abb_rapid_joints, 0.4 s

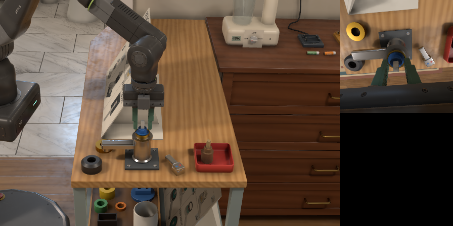R joints 12 44 75 1 61 -115, 589 -165 128, 0 0 -100, 98 22 0, 30. Torso joints 481. Base. Camera 833 -1473 1031, -11 83 -54, 99 16 5
MoveAbsJ [12.1,43.9,74.9,0.6,61.3,-114.9], vmax, fine, tool0;
g_MoveTo 30.0;
Set_torso [480.9];
Set_base [0.0,0.0,0.0];

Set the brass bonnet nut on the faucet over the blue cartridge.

MoveAbsJ [12.1,40.6,74.4,0.5,65.0,-115.3], vmax, fine, tool0;
